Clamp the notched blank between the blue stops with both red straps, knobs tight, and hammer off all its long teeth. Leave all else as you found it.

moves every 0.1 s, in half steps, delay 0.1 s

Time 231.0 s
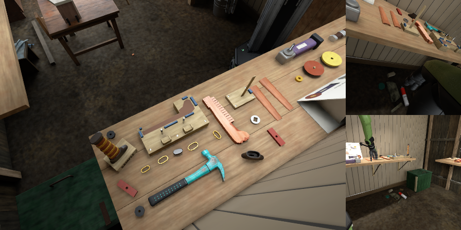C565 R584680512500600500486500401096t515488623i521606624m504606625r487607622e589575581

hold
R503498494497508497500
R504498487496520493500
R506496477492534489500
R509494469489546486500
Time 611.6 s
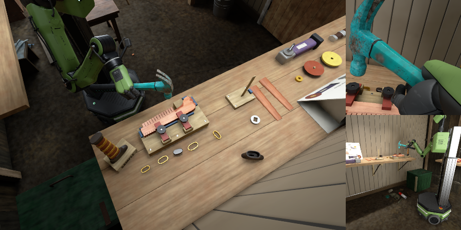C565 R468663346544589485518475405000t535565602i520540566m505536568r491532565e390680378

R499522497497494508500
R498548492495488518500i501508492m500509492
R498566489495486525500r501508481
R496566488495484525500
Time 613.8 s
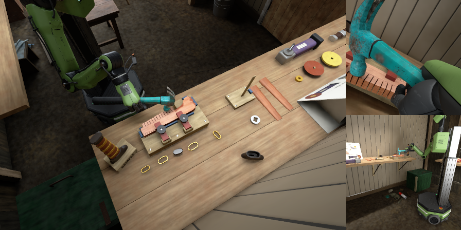C565 R465680344521596484538477411000t535565602i520540566m506536568r491532565e386682379

R462294534485514458500r501508481
R452326538488512465500
R467400523493506478500
R498500503501500498500
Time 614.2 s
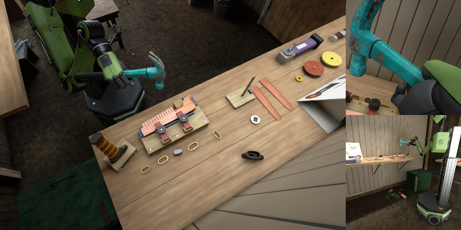C565 R458643349541586472523460411000t535565602i520540565m506536568r491532565e393672371

R534638479514492526500
R554744464523484547500
R539798468525480551500
R511804483523478545500
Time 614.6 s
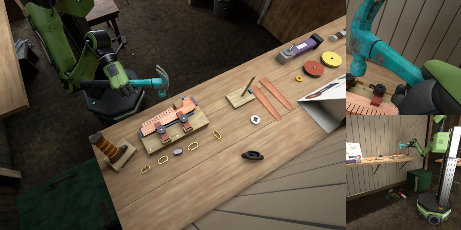C565 R464676344522596484536476410000t535565602i520540565m506536568r491532565e385684382

R494652501511488520500
R490446508498504496500i500506492m499507492r500506485
R496246502482516466500i500507494m499509496r500507489
R471184528476520447500m499509496r499507491
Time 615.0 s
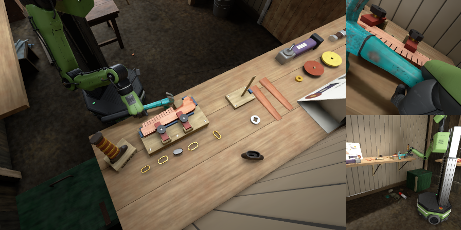C565 R464698344513599490542485411000t535564602i520540565m506536564r492535554e382688385

R449228543479516449500i500508494r499507492
R484428516496504485500
R536652476516490530500i501508494r498507493
R545788463525482551500i501507495
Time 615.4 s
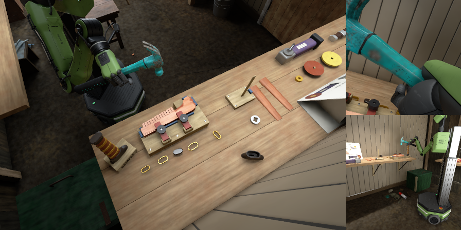C565 R461657348534591477529466410000t535564602i520540565m505536564r492535554e388680377

R519808476525478549500i501507494m499510497r498507493
R496696499514486526500r498508494
R499460512498502489500m500510498
R500276517485514465500r498507494
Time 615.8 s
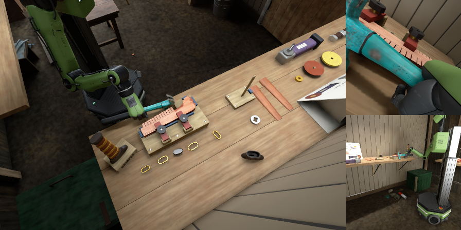C565 R463705343509599492545489411000t535565602i520541564m505537564r492536556e382689386

R483194525476518447500i501507493
R453208543477518445500r497507495
R477382523493506475500i501506493m500510498
R526612486512492521500
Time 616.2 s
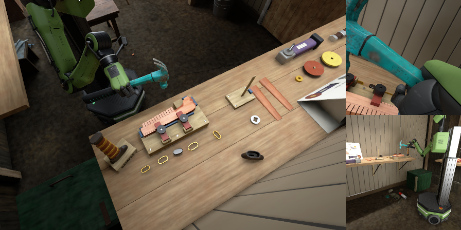C565 R459648348538588473525462411000t535565602i520541565m505537565r491536556e391675373

R546774464524482550500r498507495
R524808473525478549500
R497734493517484531500r498507496
R498508511502498497500
